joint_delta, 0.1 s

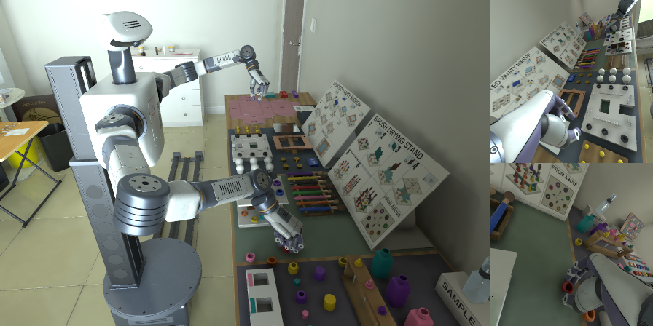R joints 92 70 -110 112 -136 66 -93, 537 -385 22, 0 0 -100, 87 -50 0, 19, tips 15 28 124, 24 62 126, 6 62 125, -10 40 63, -21 40 58. L joints 78 73 -62 82 115 -82 -33, 526 407 200, -15 -14 -98, -67 74 0, 8, tips 15 -30 125, 16 -63 125, 6 -44 75, -10 -40 66, -22 -39 59. Torso joints 578. Base. Camera 370 -1020 680, 6 86 -51, 100 -7 -1

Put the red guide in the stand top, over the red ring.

R526510517515530528475485t501504499i500498499m500497499r500500498l500500498 L500501500500500500500501t500500500i500499501m500500500r500500500l501500499
